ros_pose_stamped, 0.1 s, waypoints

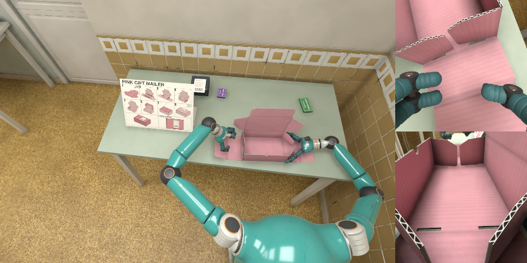R 567 -111 27, 2 95 -31, 100 -2 2, 126, tips 0 -86 138, 12 83 141, -12 80 142. L 566 191 70, 3 -53 -85, -90 35 -25, 42, tips 0 30 129, 12 -28 131, -12 -28 131. Base. Camera -15 318 1174, 51 5 -86, 4 -100 -3
right_pose: {position: {x: 0.5669, y: -0.1109, z: 0.0274}, orientation: {x: -0.573, y: -0.573, z: -0.424, w: 0.406}}
right_gripper: {position: 0.1261}
right_thumb: {thumb_x: 0.0000, thumb_y: -0.0863, thumb_z: 0.1383}
right_index: {index_x: 0.0115, index_y: 0.0831, index_z: 0.1407}
right_middle: {middle_x: -0.0115, middle_y: 0.0804, middle_z: 0.1423}
left_pose: {position: {x: 0.5662, y: 0.1915, z: 0.0695}, orientation: {x: 0.518, y: -0.809, z: 0.241, w: 0.137}}
left_gripper: {position: 0.0415}
left_thumb: {thumb_x: 0.0000, thumb_y: 0.0303, thumb_z: 0.1293}
left_index: {index_x: 0.0115, index_y: -0.0284, index_z: 0.1309}
left_middle: {middle_x: -0.0115, middle_y: -0.0283, middle_z: 0.1307}
base: {forward: 0.0000, left: 0.0000, turn_left: 0.000}

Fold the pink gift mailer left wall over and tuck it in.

right_pose: {position: {x: 0.5658, y: -0.1093, z: 0.0250}, orientation: {x: -0.572, y: -0.576, z: -0.419, w: 0.406}}
right_thumb: {thumb_x: 0.0000, thumb_y: -0.0779, thumb_z: 0.1423}
right_index: {index_x: 0.0115, index_y: 0.0811, index_z: 0.1417}
right_middle: {middle_x: -0.0115, middle_y: 0.0662, middle_z: 0.1471}
left_pose: {position: {x: 0.5660, y: 0.2035, z: 0.0718}, orientation: {x: 0.456, y: -0.855, z: 0.225, w: 0.104}}
left_gripper: {position: 0.0405}
left_thumb: {thumb_x: 0.0000, thumb_y: 0.0301, thumb_z: 0.1293}
left_index: {index_x: 0.0115, index_y: -0.0282, index_z: 0.1311}
left_middle: {middle_x: -0.0115, middle_y: -0.0278, middle_z: 0.1306}
base: {forward: 0.0007, left: 0.0000, turn_left: 0.000}
